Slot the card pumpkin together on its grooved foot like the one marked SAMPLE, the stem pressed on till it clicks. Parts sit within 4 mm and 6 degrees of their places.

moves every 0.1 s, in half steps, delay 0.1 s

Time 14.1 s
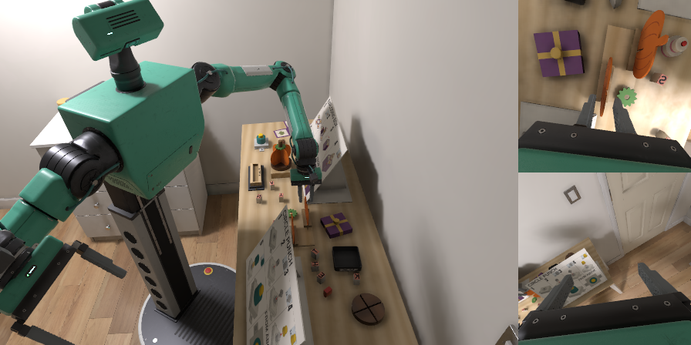C539 R431619320573567486468515407110e330653332 L527735492500598483400499499030e510650588

L497522506
L499518504
L500512503
L499504501
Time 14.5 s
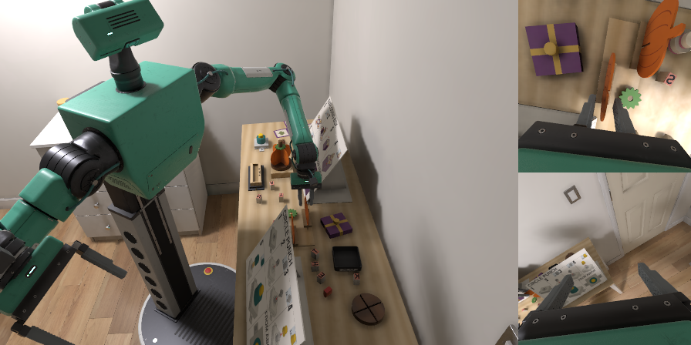C539 R431619320573567486468515407110e330653332 L527740493500599483400499499030e509652588

L499500501e506494497
L499498501500500500470
hold
hold
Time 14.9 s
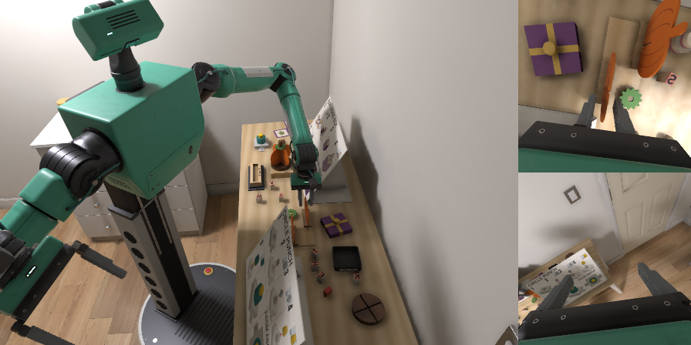C539 R431619320573567486468515407110e330653332 L527740493500599483400499499030e510651587

hold
hold
hold
hold
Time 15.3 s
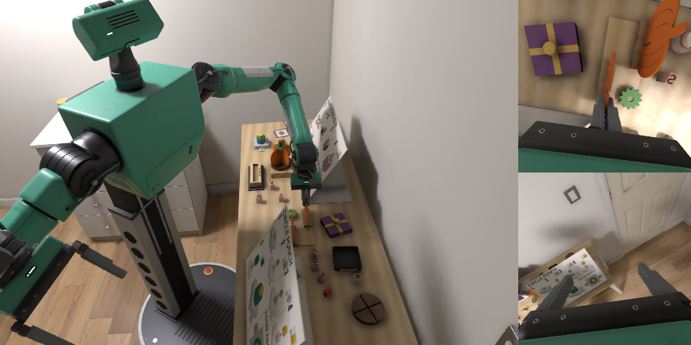C539 R431619320573567486468515407110e330653332 L527740493500599483400499499002e510651587

hold
L500472500500496500500
L504446496500492500500
L519436485499482499500
L533442471500470500500
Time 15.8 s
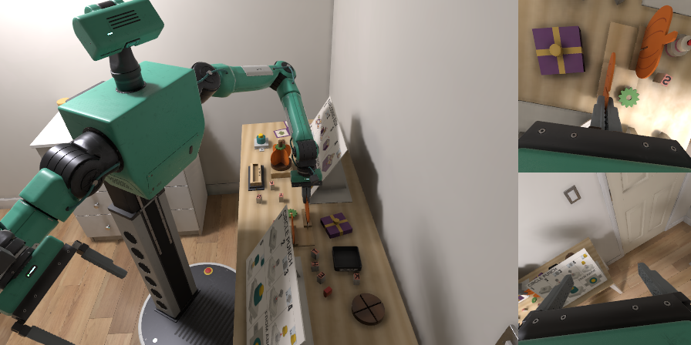C539 R431619320573567486468515407110e330653332 L528734492500599483400499496002e510649588

L546458455500464500500
L555476447501464499500
L556484440501464499500
L556488437499464499500
